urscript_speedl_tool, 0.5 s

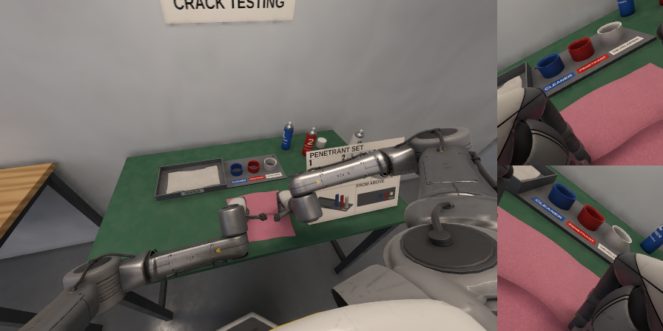R 134 662 405, -1 100 3, -18 -3 98, 0, tips 17 41 135, 18 54 135, 7 47 74, -11 43 66. L -12 662 380, 19 98 5, 18 1 -98, 0, tips 17 -42 136, 18 -58 136, 7 -47 81, -11 -43 72. Base. Head -22 44. Camera 684, 0 70 72, 100 0 0

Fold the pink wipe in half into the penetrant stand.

speedl(in_tool([-0.001, 0.001, -0.065, 0.00, 0.00, 0.00]), a=5) # right
rq_move(255) # right
set_thumb([-0.002, 0.000, 0.000]) # right
set_index([0.000, 0.000, 0.000]) # right
set_middle([0.000, 0.001, -0.011]) # right
set_ring([0.000, 0.002, -0.009]) # right
speedl(in_tool([0.013, 0.001, -0.064, 0.00, 0.00, 0.00]), a=5) # left
rq_move(255) # left
set_thumb([0.006, -0.050, -0.027]) # left
set_index([0.010, 0.049, -0.030]) # left
set_middle([0.000, 0.000, -0.010]) # left
set_ring([0.000, 0.000, -0.008]) # left
set_base([0.000, 0.000, 0.000])
set_head([0.00, 0.00])
